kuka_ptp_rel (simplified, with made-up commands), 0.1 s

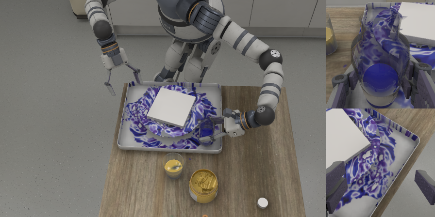R joints 123 -7 99 61 -79 -67 -12, 471 210 163, 10 57 -82, 98 -18 0, 100. L joints 152 112 59 79 134 78 -80, 347 513 70, 61 -61 -50, -71 -71 0, 54. Torso joints 370. Camera 886 1008 1194, -35 -49 -80, -76 65 -6

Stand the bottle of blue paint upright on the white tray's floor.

R: PTP_REL {A1 0.00, A2 -0.03, A3 0.00, A4 -0.05, A5 0.01, A6 -0.01, A7 -0.02}
L: GRIP(84.3)
